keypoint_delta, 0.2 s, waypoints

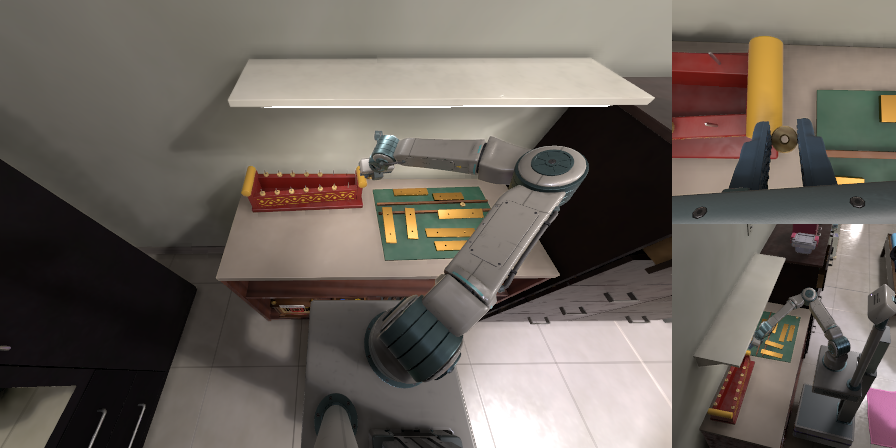R 131 604 647, -7 87 50, 99 0 14, 20. Base. Camera 775, 0 82 57, 100 0 0

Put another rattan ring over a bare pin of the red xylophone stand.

R445500523509499504501499499
